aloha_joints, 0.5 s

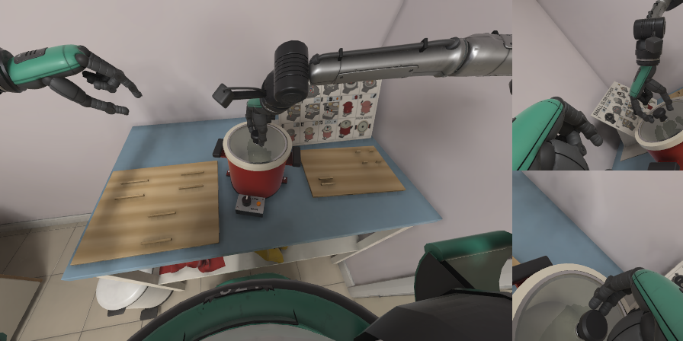R joints 112 46 -106 123 63 -69 75, 459 -76 205, 1 -1 -100, 99 16 1, 42, tips 14 18 124, 24 75 125, 7 76 125, -10 42 57, -22 41 52. L joints 32 45 2 109 107 -77 -39, 459 189 325, 21 -55 -81, -27 76 -59, 17, tips 15 -25 124, 15 -69 125, 7 -44 74, -10 -40 66, -22 -39 59. Torso joints 310. Base. Head -9 48. Camera 103 -12 509, 61 -10 -79, -16 -99 1
[0.560, 0.780, 0.032, 1.894, 1.869, -1.350, -0.678, 0.18, 0.015, -0.025, 0.124, 0.015, -0.069, 0.125, 0.007, -0.044, 0.074, -0.010, -0.040, 0.066, -0.022, -0.039, 0.059, 1.955, 0.801, -1.846, 2.148, 1.097, -1.201, 1.316, 0.44, 0.014, 0.018, 0.124, 0.024, 0.075, 0.125, 0.007, 0.076, 0.125, -0.010, 0.042, 0.057, -0.022, 0.041, 0.052, 0.310, 0.000, 0.000, 0.000, -0.158, 0.846]

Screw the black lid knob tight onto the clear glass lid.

[0.560, 0.780, 0.032, 1.894, 1.869, -1.350, -0.678, 0.17, 0.015, -0.025, 0.124, 0.015, -0.069, 0.125, 0.006, -0.044, 0.075, -0.010, -0.040, 0.066, -0.021, -0.039, 0.059, 1.955, 0.801, -1.845, 2.146, 1.099, -1.201, 1.315, 0.63, 0.015, 0.009, 0.124, 0.024, 0.084, 0.125, 0.007, 0.085, 0.125, -0.010, 0.040, 0.065, -0.022, 0.040, 0.058, 0.310, 0.000, 0.000, 0.000, -0.157, 0.846]
